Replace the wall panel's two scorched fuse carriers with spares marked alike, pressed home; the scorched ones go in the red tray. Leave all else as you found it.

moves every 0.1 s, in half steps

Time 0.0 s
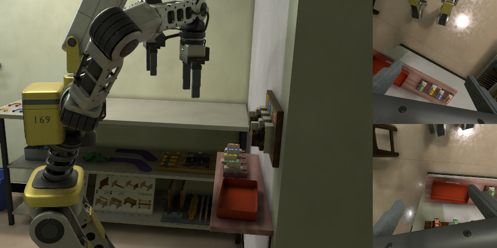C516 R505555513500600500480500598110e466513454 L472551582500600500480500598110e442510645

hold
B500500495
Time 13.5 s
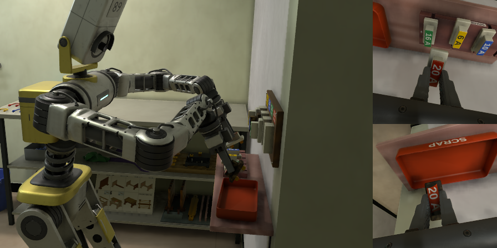C516 R538617526545589495511500599016e485578462 L547611597556582493515498599017e475572661

R497576522503500528500 L492470393495500465500
R504574514503500522500 L493470399494500467500e545508458
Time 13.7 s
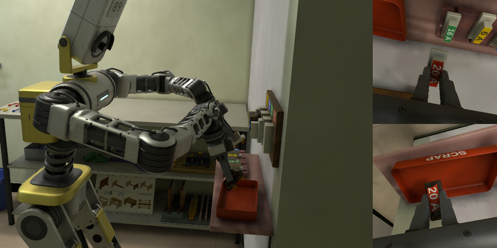C516 R538624527538593496511500599016e486581465 L546608588564576492515498599017e479573657

R509568505501500515500 L492472407495498469500
R508556501501500511500 L493478431497498476500
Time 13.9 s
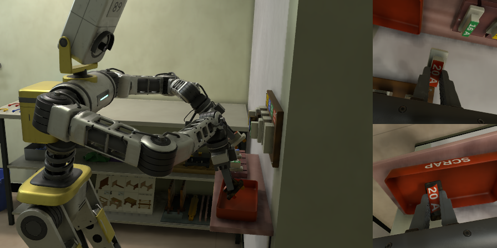C516 R539633528531595497511500599016e486584467 L545605576574566491514498599017e484574652

R506544500501500509500 L496486455497500484500
R504524499 L498494480499500491500
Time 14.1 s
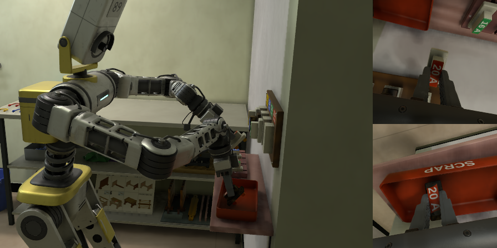C516 R540637528528596497511500599016e486586469 L545603572577563490514498599017e487575648

L497498495
R500500500
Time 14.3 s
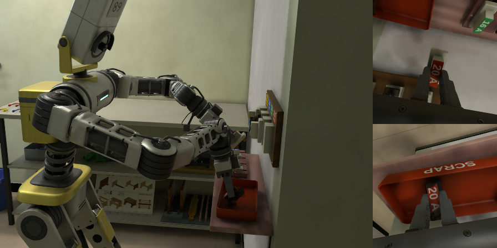C516 R540638528528596497511500599016e486587469 L545603572578562490514498599017e488575648

L500500500
R500500500500500500516
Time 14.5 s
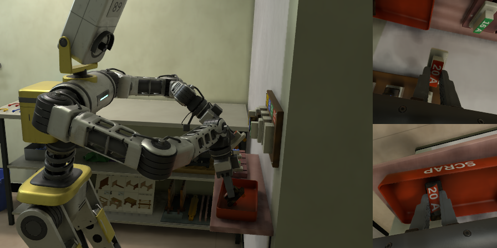C516 R540638528528596497511500599016e486587469 L545603572578562490514498599017e488575648

R500502500
R498498499 L501500498
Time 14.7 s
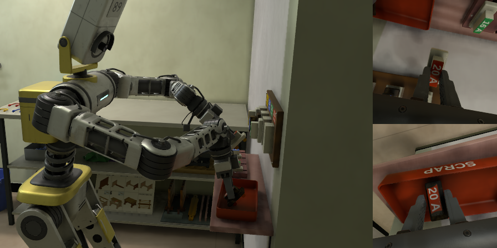C516 R540638528528596497511500599032e486587469 L545603572578562490514498599017e488575648

R494482498 L499496491499500496500
R491460495 L496492480499500491500
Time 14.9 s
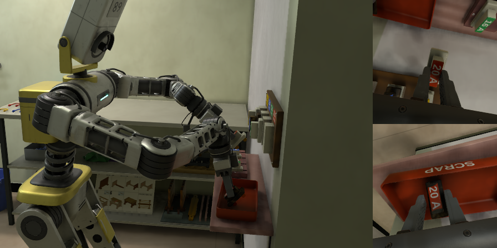C516 R539635528528596497511500599032e486586468 L544603570579561490514498599017e488575647

R485438482501500498500 L493490464498500487500
R479426466499500496500 L492484451497500482500
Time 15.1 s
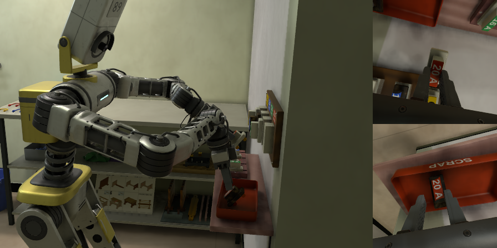C516 R537628526529596497511500599032e486584466 L544602566582556489514498599017e490576644

R479432441498500493500 L492480439497500478500e531506449
R481444422498500493500 L490476432496498473500e535504436
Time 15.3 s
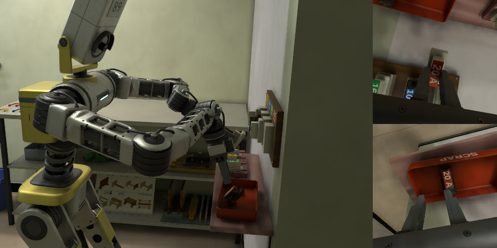C516 R535621519532595497511500599032e484581460 L543599559587549489514499599017e493577639

R484452413500500494500 L488474427497498472500
R484456411501500492500e457472425 L486474426497500472500
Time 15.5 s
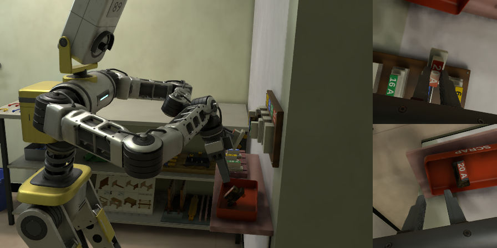C516 R533616509534594497511499599032e480579452 L541596551591539489513499599017e497578631

R484456413499500491500e453474430 L486476426497500472500
R484454413499500491500e447480435 L488474427495500471500
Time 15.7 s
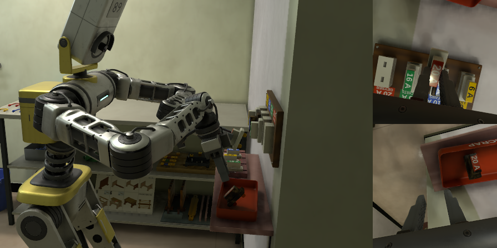C516 R531611500538592496511500599032e474576444 L540594543595529488512499599017e500579623

R484454411499500491500e444482440 L488474427497500472500
R486456412499500491500e437480440 L486476426497498472500
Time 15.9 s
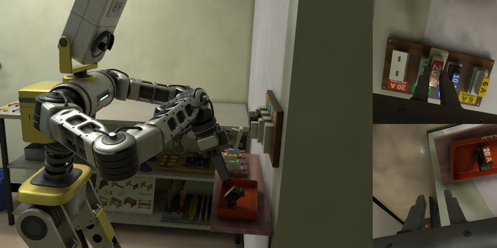C516 R530607492540591496511500599032e468574437 L539592537597521488512499599017e501580614

R485456415499500491500 L488474425496498473500
R486458420499500491500 L495474425495500475500
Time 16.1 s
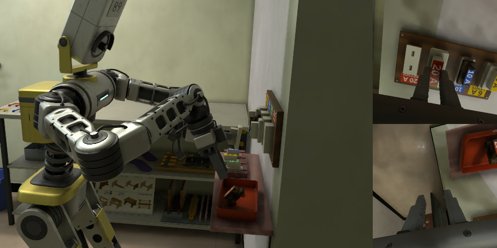C516 R528601481544590496510500599032e461571431 L537588527599508489511500599017e502580604

R489468436 L507478431498500480500e501494433
R493478456499500496500 L520482439499500485500e499490445
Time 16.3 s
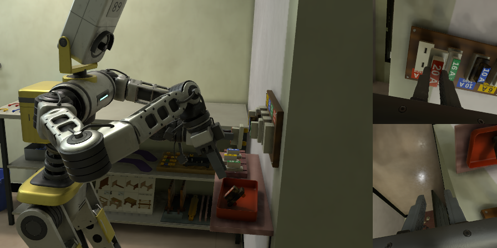C516 R526598474546589496510500599032e455570427 L538586519599501489511500599017e502580597

R497488478 L521488454499500491500
L516492469499502496500
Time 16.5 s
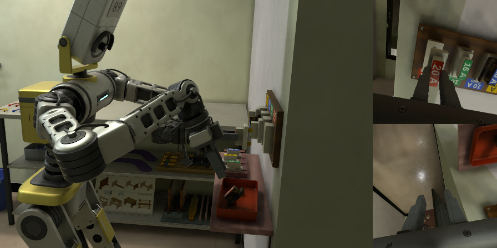C516 R526597473547588496510500599032e452570426 L540585515599498489511500599017e502579592

L509496486
L503498497500500500500
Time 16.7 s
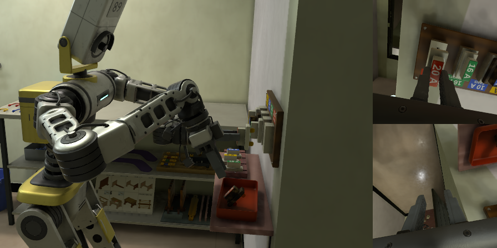C516 R526597473547588496510500599032e452570426 L541585514599498489511500599017e502579590

hold
hold
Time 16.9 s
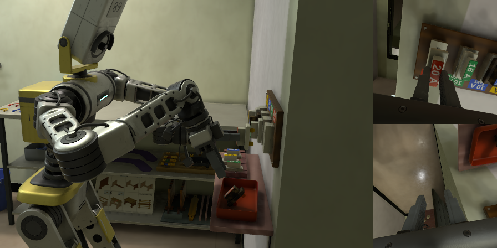C516 R526597473547588495510500599032e453570426 L541585514599498489511500599017e501579590

L515500499
R500500500 L530500497
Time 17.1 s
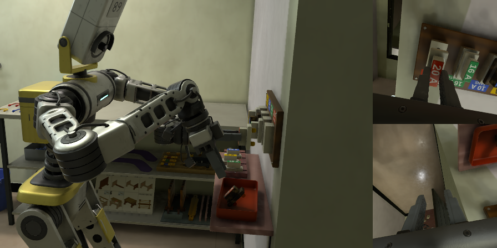C516 R526597473547588495510500599032e453570426 L542585514599498489511500599017e501579590

L534500498
L530500497
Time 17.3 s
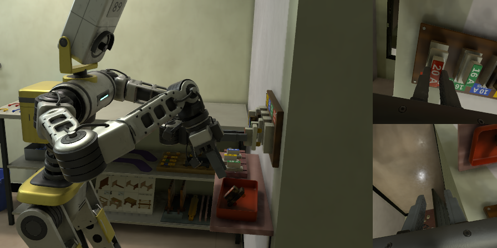C516 R526597473547588495510500599032e453570426 L547585513599498489511500599017e502579591

L528500498e501492496
L526500498
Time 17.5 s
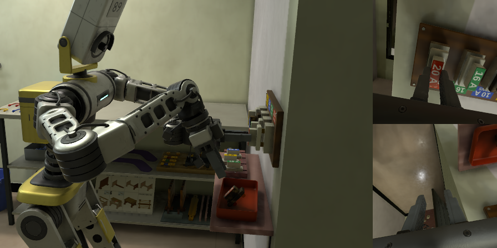C516 R526597473547588495510500599032e453570426 L549585513599498489511500599017e502579590

L528500498
L530500499
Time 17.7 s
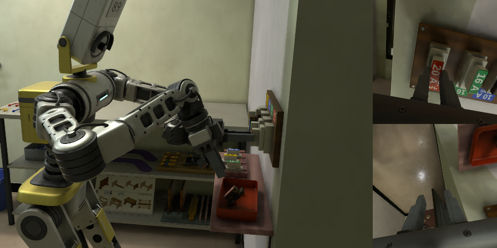C516 R526597473547588495510500599032e453570426 L551585513599498489511500599017e502578590

L532500498
L539500498
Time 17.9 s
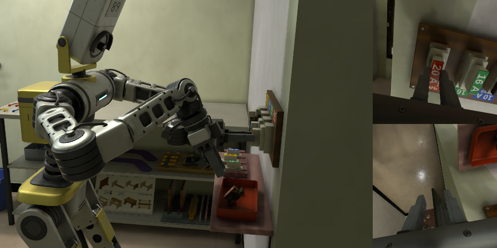C516 R525596473547588495510500599032e452570426 L551585513599497489511500599017e502579590

L540500498
L539500498
